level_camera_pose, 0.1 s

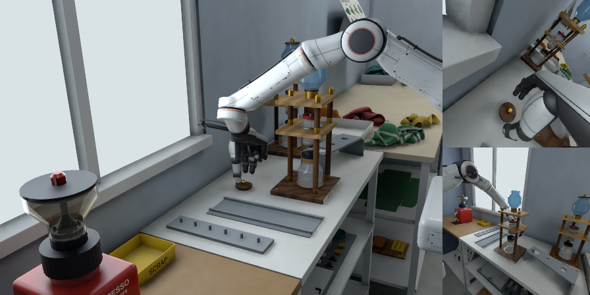R 53 537 1340, 0 100 0, 39 0 92, 82, tips 21 15 177, 33 118 178, 9 118 178, -14 57 94, -30 55 85. Base. Camera 593, -1 31 95, 100 5 0
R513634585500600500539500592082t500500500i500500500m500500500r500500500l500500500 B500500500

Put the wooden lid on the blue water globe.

R513637585500600500539500592073t500505500i500495500m500495500r500500499
